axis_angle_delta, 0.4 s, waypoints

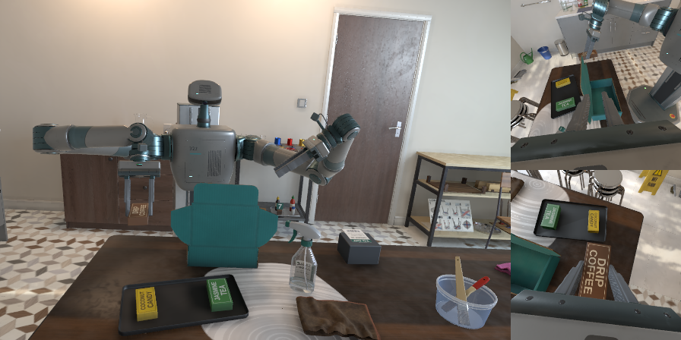R 582 -296 183, 45 -3 -89, -7 -100 0, 57. L 660 143 334, -21 -76 -61, -96 26 0, 30. Base. Camera 1667 -297 617, -91 32 -25, 32 95 7

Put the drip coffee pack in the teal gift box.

right position: -7.5 7.3 -0.5; rotation: -0.03 0.19 -0.98 5.1; gripper: 5.5
left position: 0.0 0.0 0.0
base: 0.0 0.0 0.0
